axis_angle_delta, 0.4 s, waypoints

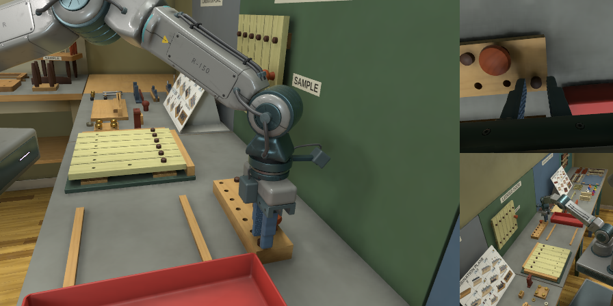R 704 -193 862, 0 0 -100, 21 -98 0, 25. Base. Camera 581 -662 1212, 11 92 -38, 99 -10 5

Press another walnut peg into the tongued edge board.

position: 0.0 0.1 -0.6
base: 0.0 0.0 0.0
